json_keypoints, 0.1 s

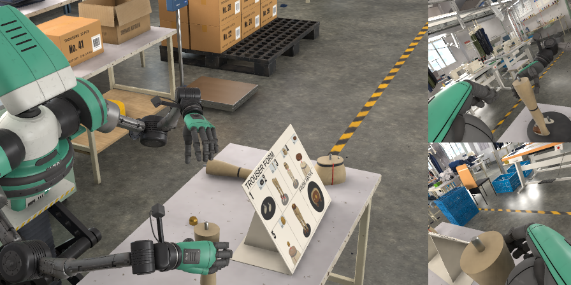R 668 -57 222, -26 82 -51, 95 30 -1, 71, tips 15 4 124, 21 90 126, 4 90 125, -12 89 122, -27 89 109. L 511 160 322, 24 -48 -84, -70 52 -49, 96, tips 15 12 123, 21 -106 124, 4 -106 125, -13 -107 122, -28 -104 102. Base. Camera 1270 -1077 1103, -44 78 -45, 88 47 -3
{"right": {"points": [699.6, -154.6, 283.2, 624.9, -70.2, 221.9, 711.5, -42.8, 221.3], "thumb": [15.0, 3.8, 124.5], "index": [20.8, 89.5, 125.7], "middle": [3.9, 89.7, 125.1], "ring": [-12.5, 89.4, 121.7], "little": [-26.7, 88.9, 109.2]}, "left": {"points": [482.8, 217.8, 423.2, 470.7, 189.9, 293.5, 551.4, 129.4, 350.8], "thumb": [15.0, 12.0, 123.1], "index": [21.1, -105.7, 124.2], "middle": [4.0, -106.2, 125.3], "ring": [-12.6, -106.9, 121.5], "little": [-28.1, -104.4, 102.2]}, "base": [0.0, 0.0, 0.000]}

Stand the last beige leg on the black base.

{"right": {"points": [700.7, -158.8, 286.0, 626.1, -74.3, 224.7, 712.5, -47.0, 224.1], "thumb": [15.0, 2.9, 124.5], "index": [20.8, 90.4, 125.7], "middle": [3.9, 90.6, 125.1], "ring": [-12.5, 90.5, 121.7], "little": [-27.3, 91.9, 108.1]}, "left": {"points": [483.1, 217.7, 423.1, 471.0, 189.8, 293.3, 551.7, 129.3, 350.6], "thumb": [15.0, 11.9, 123.1]}, "base": [0.0, 0.1, 0.000]}
